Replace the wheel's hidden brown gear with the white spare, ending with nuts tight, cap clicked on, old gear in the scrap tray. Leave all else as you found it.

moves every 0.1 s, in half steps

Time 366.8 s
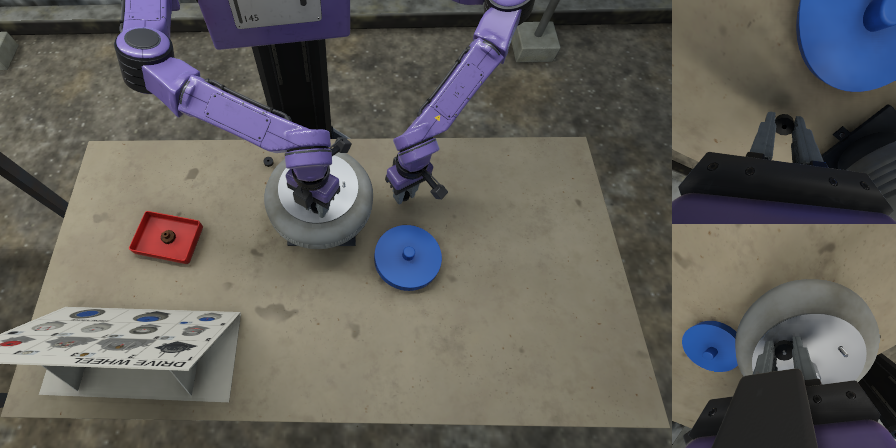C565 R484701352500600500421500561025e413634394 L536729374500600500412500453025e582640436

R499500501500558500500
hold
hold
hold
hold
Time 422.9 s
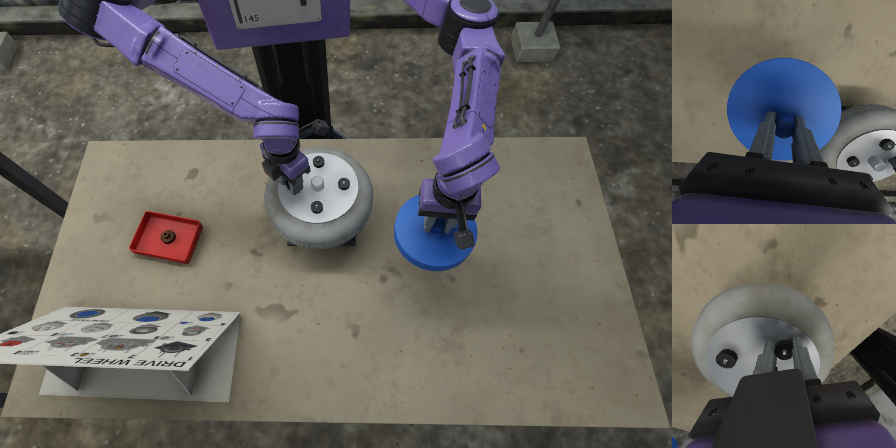C565 R470701367500600500430500572026e402610400 L544683333500600500401500512026e558639414

R499500499500406500500e477532484
R500500500500368500500
R499500501500354500500e468552479
R499500501500350500500
R500498500500350500500e475554483
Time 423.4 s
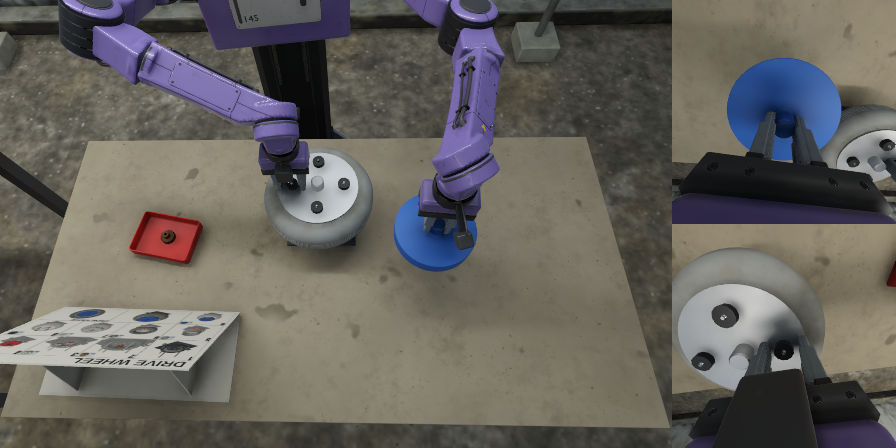C565 R470701367500600500400500500041e397618397 L544683333500600501401500512026e558639414

R500498500500352500500
R500500500500352500500e479552487
R500500500500352500500
R500500500500350500500e485552489
R500500500499350501500
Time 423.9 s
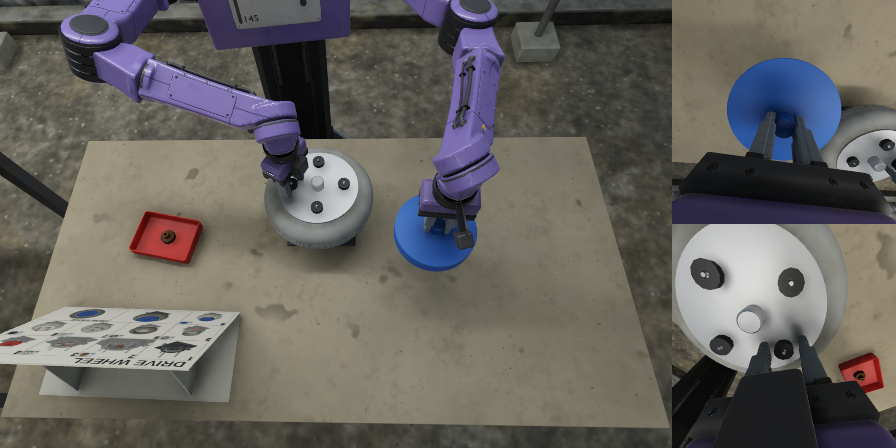C565 R470701367500600500450500414041e393628394 L544683333500600501401500512026e558639414

R500500500500350500500e491550492
R499500501500350500500
R499500501500352500500e491552495
R499500501499352499500
R500502500499352499500e494546497
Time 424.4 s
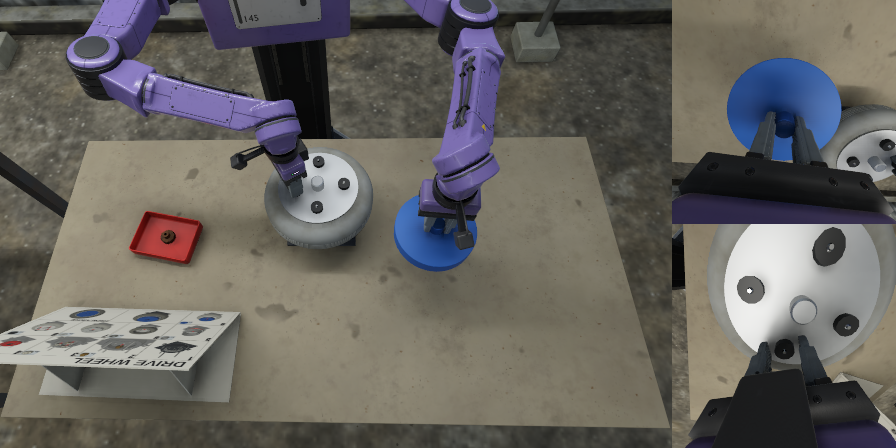C565 R470701367500600500549500413041e391637393 L544683333500600501401500512026e558639414

R500500500500350500500e497544497
R500500500499350501500
R500500500499350501500e503546500
R500500500500350500500
R500500500500350500500e500546503
